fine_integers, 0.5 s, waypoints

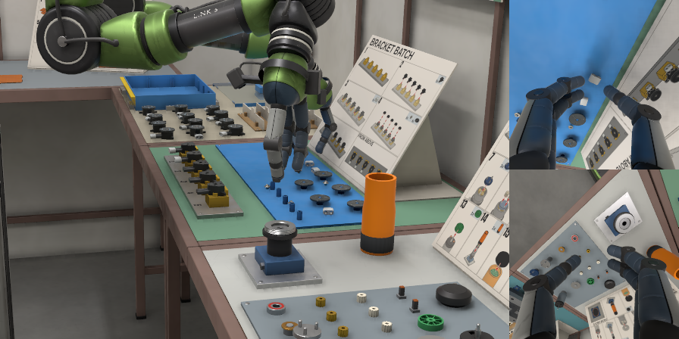R 333 -441 993, 0 0 -100, 55 84 0, 38, tips 0 -28 145, 12 27 147, -12 27 147. L 573 165 848, 0 0 -100, 97 25 0, 27, tips 0 23 145, 12 -22 146, -12 -22 147. Base. Camera 13 -1514 1311, 24 93 -28, 97 -25 2
33340,-44099,99304,8985,30096,6,3802,0,-2818,14546,1151,2694,14662,-1152,2695,14662,57327,16550,84816,-19165,-24868,28,2734,0,2266,14536,1152,-2173,14617,-1152,-2183,14700,0,0,0

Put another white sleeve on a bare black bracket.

33328,-44096,99313,8986,30100,0,3845,0,-2844,14551,1151,2729,14669,-1151,2730,14669,57502,16396,82098,-19164,-24871,30,2768,0,2217,14522,1151,-2183,14612,-1151,-2242,14634,7,-2,-1
